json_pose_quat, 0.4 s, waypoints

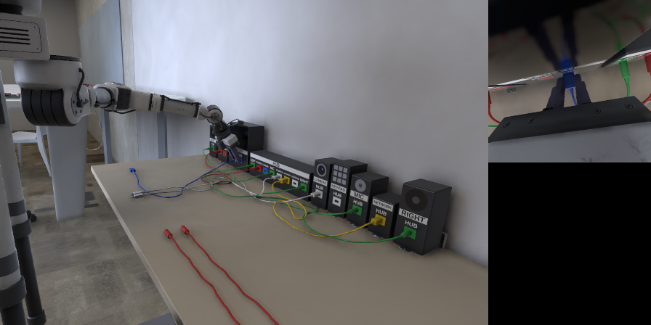R 903 237 55, 51 0 -86, 0 -100 0, 20. Base. Camera 215 -871 380, 53 81 -25, 84 -54 4
{"arm": {"position": [0.903, 0.237, 0.055], "rotation": [0.001, 0.965, -0.002, 0.263], "gripper": 0.020}, "base": [0.000, 0.000, 0.000]}

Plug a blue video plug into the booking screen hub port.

{"arm": {"gripper": 0.035}}
